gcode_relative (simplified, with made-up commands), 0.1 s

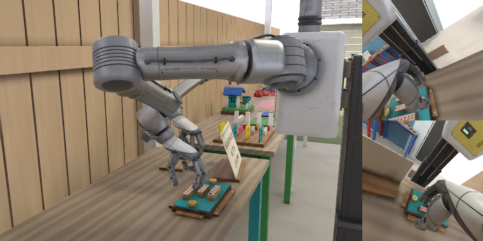R 473 -112 138, 0 0 -100, -98 19 0, 47, tips 13 19 134, 26 83 135, 7 82 135, -11 44 71. L 379 164 129, 0 0 -100, 97 23 0, 45, tips 14 -20 134, 26 -81 136, 7 -81 135, -11 -43 71. Base. Camera -23 1091 543, 40 -89 -21, -91 -41 -1

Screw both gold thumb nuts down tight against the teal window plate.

T1 G91 G1 X0.0 Y0.0 Z0.0 A0.0 B0.0 C0.0 S47.1
T2 G91 G1 X0.3 Y2.9 Z0.4 A-0.4 B0.1 C2.9 S44.5
